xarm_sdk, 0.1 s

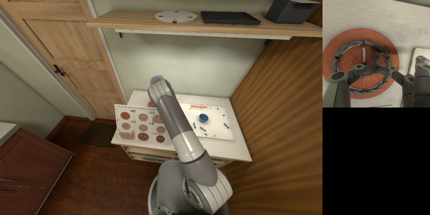R 727 214 909, 10 -13 -99, 0 -99 13, 7, tips 0 -17 158, 30 111 168, 0 13 161, -30 99 174. Base. Camera 16 165 1702, 63 6 -77, 10 -100 0
arm.set_servo_cartesian([726.7, 214.4, 909.0, 172.7, -5.9, 0.6])
arm.set_gripper_position(39)
arm.move_thumb(0.0, -17.1, 158.1)
arm.move_index(30.3, 111.1, 168.2)
arm.move_middle(0.0, 13.2, 160.6)
arm.move_ring(-30.3, 99.5, 173.6)
base.move(0.0, 0.0, 0.0)

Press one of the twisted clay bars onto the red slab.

arm.set_servo_cartesian([740.3, 242.1, 905.8, 173.1, -6.6, 1.1])
arm.set_gripper_position(0)
arm.move_thumb(0.0, -13.3, 156.3)
arm.move_index(30.3, 111.3, 168.3)
arm.move_middle(0.0, 7.3, 157.7)
arm.move_ring(-30.3, 99.6, 173.5)
